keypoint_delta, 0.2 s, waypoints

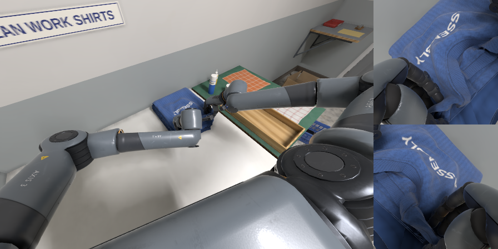R 136 534 486, 5 100 -4, -72 6 69, 24, tips 16 26 124, 25 66 125, 6 66 125, -14 66 121. L -13 537 376, 2 100 -4, 45 -4 -89, 23, tips 17 -28 124, 25 -68 124, 6 -67 124, -14 -65 121. Base. Head -20 53. Camera 625, 0 80 61, 100 0 0

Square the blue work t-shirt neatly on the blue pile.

R500499499508499493501502499t500499500i500502500m500502500r500503500 L499499499509498485500502503t500502500i501494500m500494500r500497500 B500500500 E500500
